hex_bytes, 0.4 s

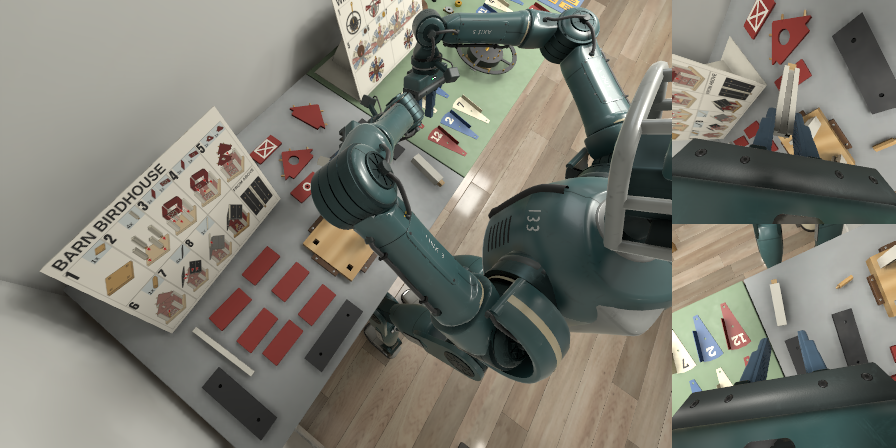R 297 655 579, 24 90 -35, -74 -7 -67, 39. L 75 660 420, -50 86 -3, 86 50 -2, 23. Base. Camera 819, 9 92 37, 99 -10 0

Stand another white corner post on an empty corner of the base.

7C47D3AFA84EB7387EA565F36CF84374F631AF3FFB800800800
